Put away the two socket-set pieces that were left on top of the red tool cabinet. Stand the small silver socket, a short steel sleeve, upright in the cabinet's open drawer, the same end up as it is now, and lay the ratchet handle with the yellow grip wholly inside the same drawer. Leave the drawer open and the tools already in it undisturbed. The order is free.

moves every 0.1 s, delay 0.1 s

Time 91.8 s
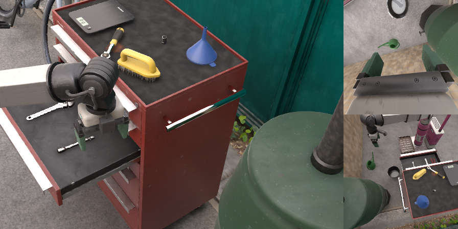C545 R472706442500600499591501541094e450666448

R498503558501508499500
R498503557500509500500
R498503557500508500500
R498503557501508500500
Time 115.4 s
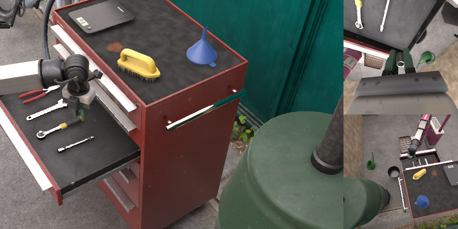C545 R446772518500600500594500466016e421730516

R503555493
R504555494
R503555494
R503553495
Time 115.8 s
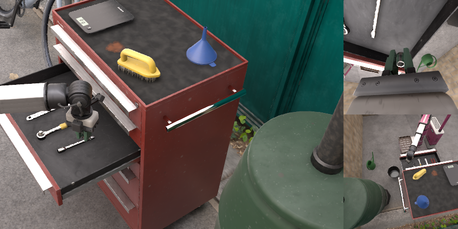C545 R447793516500600500594500467016e422746514

R502549496
R502543497
R501536497
R500529498
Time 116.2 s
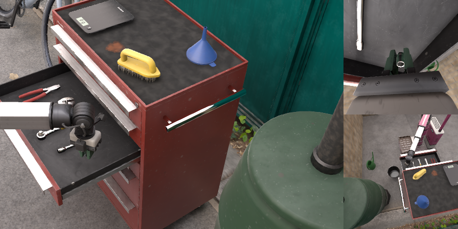C545 R449814514500600500594500467016e423765513

R500521499
R499515500
R500507500
hold
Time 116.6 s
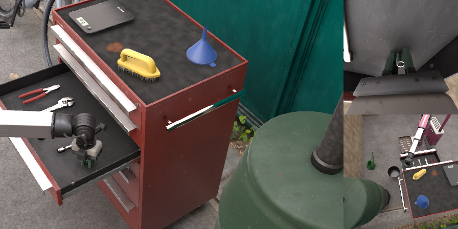C545 R449824514500600500594500467016e424774513

R500499499
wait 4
R499500499
R499502499
R500503500
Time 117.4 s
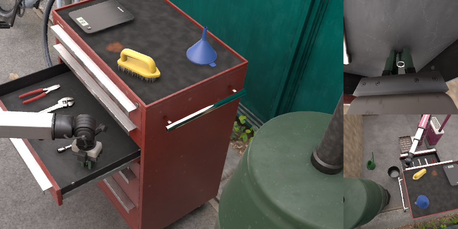C545 R449826514500600500594500467017e423775513

R500498499
hold
R499499500
R499499500
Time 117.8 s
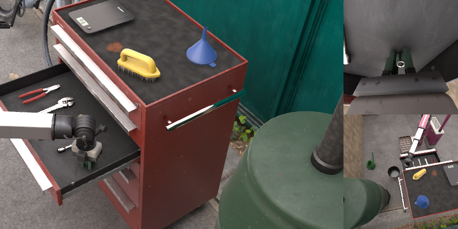C545 R449826514500600500594500467016e423775513

hold
hold
R500498500500500500525
hold
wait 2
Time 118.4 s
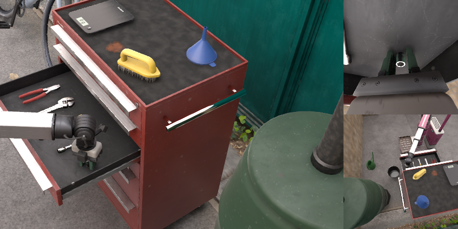C545 R449825514500600500594500467041e424775513

R500498499
R500488499
R499474499
R498459498
R496449497
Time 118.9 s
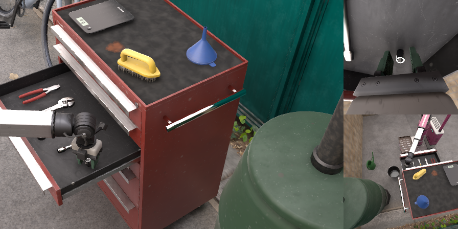C545 R449821514500600500594500467041e424771513

R494444496
R491444494
R490449493
R490455492
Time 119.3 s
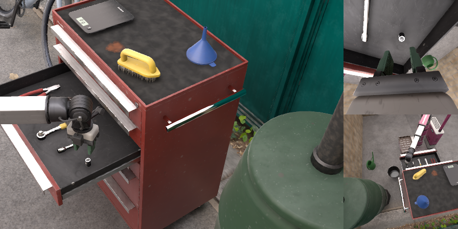C545 R446797512500600500594500467041e420748511

R491464493
R492472494
R495484496
R498493498
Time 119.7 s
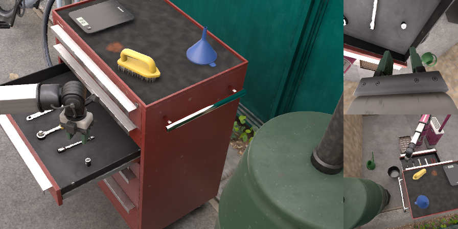C545 R443784510500600500594500467041e417737509

hold
hold
hold
hold
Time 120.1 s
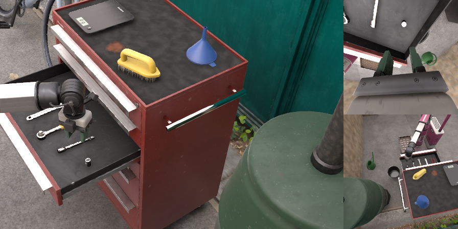C545 R443783510500600500594500467041e418737509

hold
hold
hold
hold
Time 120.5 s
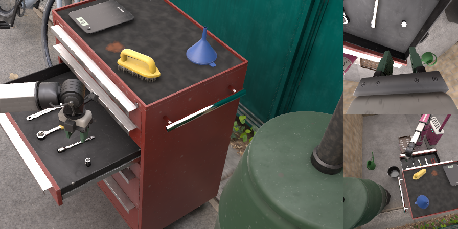C545 R443783510500600500594500467041e418737509

done
